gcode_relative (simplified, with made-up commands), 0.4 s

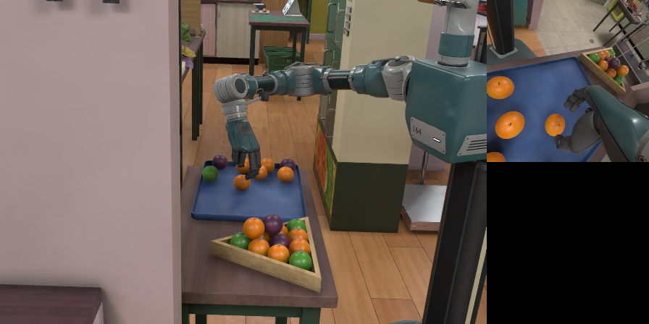R 476 -264 839, 3 -21 -98, -17 96 -21, 54, tips 15 12 124, 24 81 125, 6 81 125, -10 40 66, -22 39 60. Camera 973 1044 1419, -33 -87 -37, -94 34 3

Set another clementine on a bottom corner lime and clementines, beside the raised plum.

G91 G1 X1.2 Y-7.0 Z-34.2 A0.0 B0.0 C0.0 S42.1
M100 (thumb) -0.1 6.3 0.0
M100 (index) 0.0 -6.6 0.0
M100 (middle) 0.0 -6.5 0.1
